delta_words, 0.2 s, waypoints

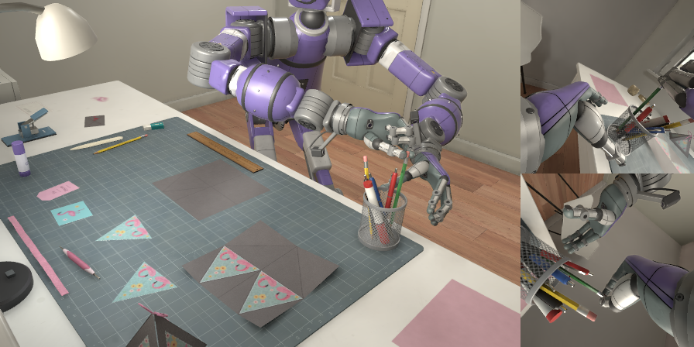R 273 367 757, 28 1 -96, 96 3 28, 0, tips 15 36 124, 16 54 125, 7 45 64, -10 42 58. L 311 492 800, -74 34 -58, -62 -1 79, 96, tips 15 12 123, 21 -102 125, 4 -106 126, -13 -107 121. Camera 559, 1 48 88, 100 -1 0

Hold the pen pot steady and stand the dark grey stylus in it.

R right 8 down 2 near 1 tipaway 1 ccw 4 tipleft 3 open 1t501508498i501494498m500500500r500500500 L right 0 tipaway 0t500499501i500497499m500500500r500500500
